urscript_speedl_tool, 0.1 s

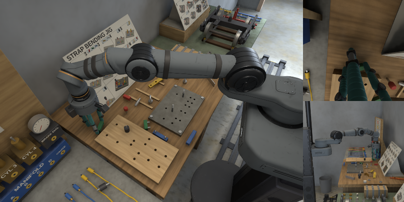R -260 714 452, 1 100 -1, -35 1 94, 54. Base. Camera 741, -1 77 63, 100 2 0

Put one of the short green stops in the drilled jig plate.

speedl(in_tool([0.000, -0.002, -0.046, 0.00, 0.00, 0.00]), a=5)
rq_move(166)
set_base([0.000, 0.000, 0.00])
